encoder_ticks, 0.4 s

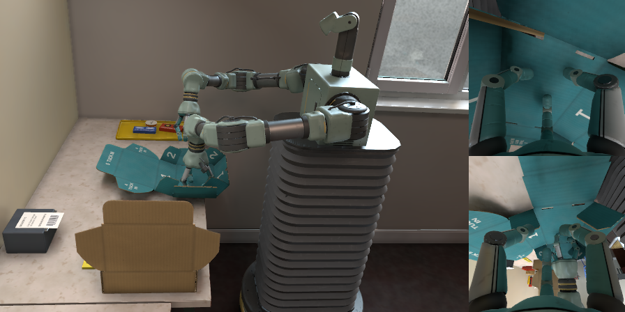R joints 66 45 -61 94 -120 98 53, 536 -193 895, 7 43 -90, -78 58 22, 47, tips 0 -32 147, 27 16 147, -28 16 147. L joints 84 10 -106 84 -120 86 99, 504 4 795, 1 0 -100, 66 75 1, 55, tips 0 38 145, 29 -16 144, -32 -17 144. Torso joints 339. Base. Camera 547 1366 1627, -12 -88 -46, -99 9 8
2797,2563,1348,3117,678,3158,2647,47,0,-32,147,27,16,147,-28,16,147,3005,2166,844,3006,681,3026,3180,55,0,38,145,29,-16,144,-32,-17,144,339,0,0,2048

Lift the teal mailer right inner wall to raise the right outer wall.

2720,2662,1425,3134,746,3137,2758,39,0,-30,146,25,15,146,-26,15,146,2990,2167,841,2996,683,3018,3175,74,0,45,146,39,-22,147,-39,-23,146,339,0,0,2048
